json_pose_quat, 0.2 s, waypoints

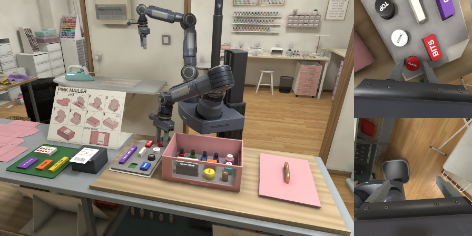R 345 -343 433, 0 0 -100, 0 -100 0, 110. L 374 289 44, 17 9 -98, 46 -89 0, 42. Base. Camera 600 1376 655, -25 -88 -40, -96 27 0
{"right": {"position": [0.345, -0.343, 0.433], "rotation": [0.001, -1.000, 0.001, 0.001], "gripper": 0.110}, "left": {"position": [0.374, 0.289, 0.044], "rotation": [0.023, -0.967, -0.235, -0.094], "gripper": 0.042}, "base": [0.000, 0.000, 0.000]}

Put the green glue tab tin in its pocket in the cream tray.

{"right": {"rotation": [0.001, -1.000, 0.001, 0.000]}, "left": {"position": [0.367, 0.278, 0.063], "rotation": [0.024, -0.967, -0.236, -0.094], "gripper": 0.039}}
